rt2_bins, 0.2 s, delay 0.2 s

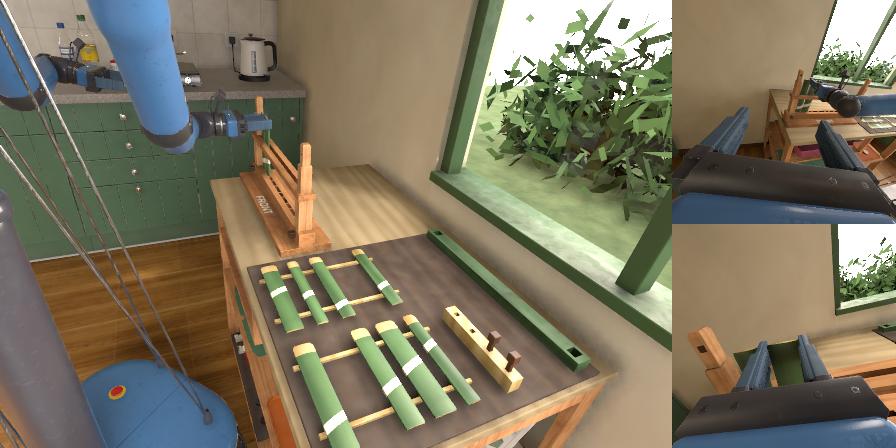R 633 -41 235, 77 -64 0, -64 -77 -5, 40. L 527 418 294, 54 -83 -14, -84 -55 0, 94. Base. Camera -319 -737 589, 78 35 -52, 45 -89 7

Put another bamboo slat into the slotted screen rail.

0 128 128 128 128 128 128 106 128 128 128 128 128 128 0 128 128 128
